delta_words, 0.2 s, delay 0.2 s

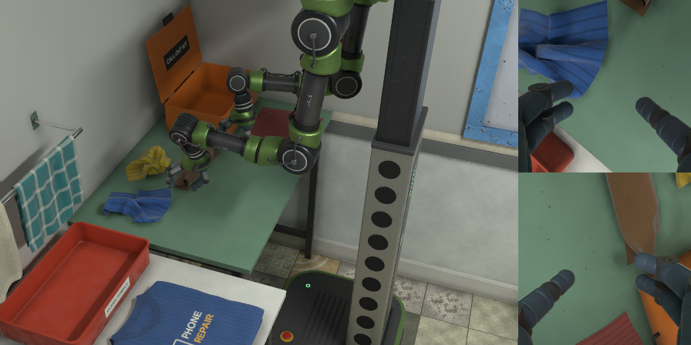R -82 1285 1871, -34 93 16, -75 -37 55, 57, tips 0 -37 145, 12 36 147, -12 37 147. L -225 1284 1628, -38 91 14, 92 37 9, 59, tips 0 39 146, 12 -37 147, -12 -37 147. Base. Camera 1401, 1 60 80, 100 -1 0

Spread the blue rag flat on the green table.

R left 24 down 4 near 40 tipnear 5 cw 11 tipright 2 close 4t500502500i500499500m500499500 L left 15 down 4 near 16 tipaway 7 ccw 17 tipright 3 close 1t500500500i500500500m500500500
